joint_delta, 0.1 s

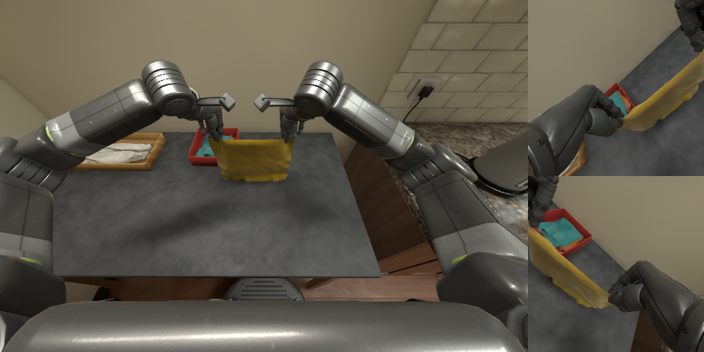R joints 71 27 -59 109 46 -98 56, 489 -66 236, 0 0 -100, 99 16 0, 0, tips 15 38 125, 20 51 126, 5 51 126, -12 47 122, -28 49 109. L joints 80 44 -69 113 57 -85 56, 490 142 236, 0 -1 -100, -99 16 0, 0, tips 14 -39 124, 22 -50 126, 5 -50 125, -12 -47 122, -28 -49 109. Torso joints 369. Base. Head 0 53. Camera 70 1 593, 60 0 -80, 0 -100 0

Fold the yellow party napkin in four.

R475514494557488485533500t505538480i499478490m500490494r500500500l500500500 L489524483558487501540501t505465482i497519491m500510495r500500500l500499500 B500500500
